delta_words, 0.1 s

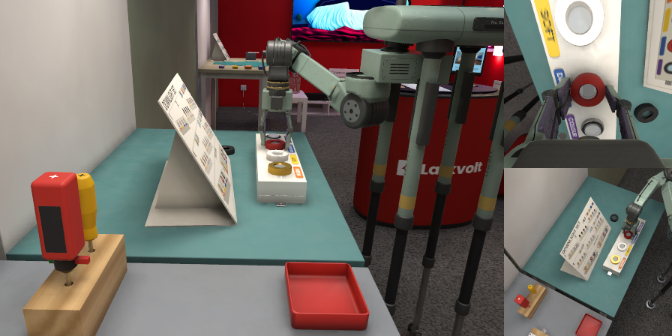R 78 331 1163, 0 100 0, -99 0 10, 58. Base. Camera 413, 1 34 94, 100 -3 0

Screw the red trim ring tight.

R right 0 cw 29 close 7 B500500500
